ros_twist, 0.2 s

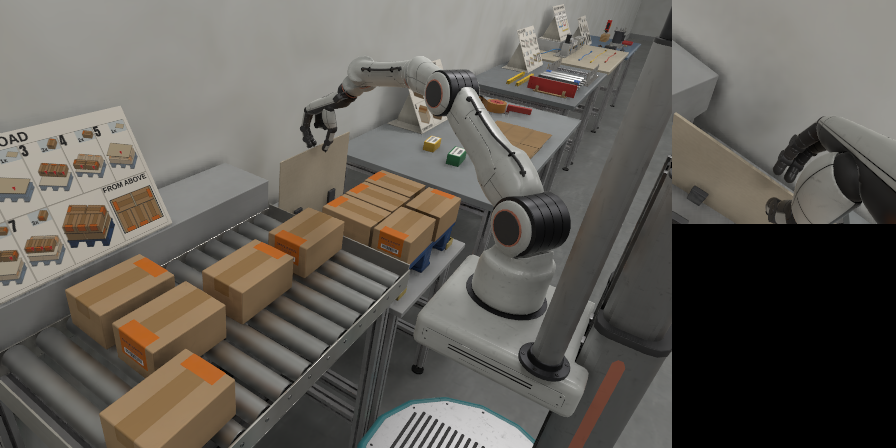R 820 -344 199, 0 -1 -100, 100 1 0, 33, tips 22 39 176, 34 94 178, 9 94 178, -14 57 94, -30 56 85. Base. Camera -65 935 816, 45 -73 -51, -82 -56 9

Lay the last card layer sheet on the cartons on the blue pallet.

twist: {linear: {x: 0.000, y: 0.001, z: -0.059}, angular: {x: 0.01, y: -0.02, z: 0.00}}
gripper: {position: 0.033}
thumb: {thumb_x: 0.000, thumb_y: 0.000, thumb_z: 0.000}
index: {index_x: 0.000, index_y: 0.000, index_z: 0.000}
middle: {middle_x: 0.000, middle_y: 0.000, middle_z: 0.000}
ring: {ring_x: 0.000, ring_y: 0.000, ring_z: 0.000}
little: {little_x: 0.000, little_y: 0.000, little_z: 0.000}
cmd_vel: {linear: {x: 0.000, y: 0.000}, angular: {z: 0.00}}
